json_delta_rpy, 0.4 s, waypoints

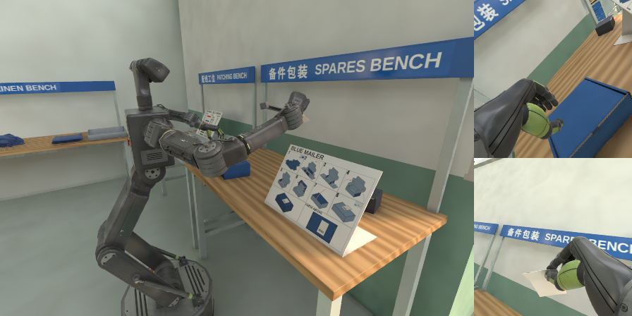R 555 -364 439, 49 76 -43, 52 13 84, 0, tips 15 39 124, 17 50 125, 6 44 66, -10 42 60, -22 41 54. L 434 185 195, 31 -14 -94, -85 40 -34, 26, tips 15 -26 124, 21 -67 125, 4 -67 126, -12 -68 122, -27 -70 110. Base. Camera -78 -1139 543, 42 86 -31, 90 -44 -3

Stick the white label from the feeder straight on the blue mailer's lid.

{"right": {"position": {"x": 0.2, "y": 0.8, "z": 0.2}, "thumb": {"thumb_x": 1.6, "thumb_y": 5.1, "thumb_z": -1.6}, "index": {"index_x": 0.8, "index_y": -3.8, "index_z": -1.2}, "middle": {"middle_x": 0.0, "middle_y": 0.0, "middle_z": 0.4}, "ring": {"ring_x": -0.1, "ring_y": 0.1, "ring_z": 0.0}, "little": {"little_x": 0.4, "little_y": 0.0, "little_z": 0.1}}, "left": {"position": {"x": 0.2, "y": 0.6, "z": -0.2}, "rotation": {"roll": 0.1, "pitch": 0.0, "yaw": 0.0}, "thumb": {"thumb_x": 0.1, "thumb_y": 0.3, "thumb_z": 0.1}, "index": {"index_x": 0.0, "index_y": -0.2, "index_z": 0.0}, "middle": {"middle_x": 0.0, "middle_y": 0.4, "middle_z": -0.4}, "ring": {"ring_x": 0.0, "ring_y": 0.1, "ring_z": 0.0}, "little": {"little_x": 0.1, "little_y": 0.2, "little_z": 0.0}}, "base": {"forward": -21.1, "left": 98.7, "turn_left": -3.3}}
